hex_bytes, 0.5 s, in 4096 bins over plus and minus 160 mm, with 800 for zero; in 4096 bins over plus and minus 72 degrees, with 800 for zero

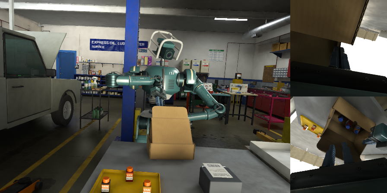R 100 198 1171, 7 73 -68, 68 46 57, 20. L 259 324 1100, 10 12 -99, 99 2 10, 2. Base. Camera 1243, 1 12 99, 100 -5 0

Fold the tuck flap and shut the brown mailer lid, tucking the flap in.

46065F75863092357B605800800800800800800F5A800800800
